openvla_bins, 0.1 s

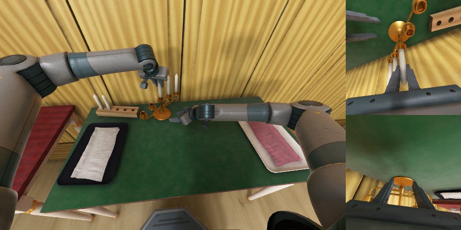R 14 12 786, -54 9 83, -68 53 -50, 60. L -74 -173 717, 10 14 98, -98 -13 12, 18. Base. Camera 639, 0 -69 -73

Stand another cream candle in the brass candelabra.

128 128 129 128 128 128 119 128 128 128 128 128 128 61 128 128 128
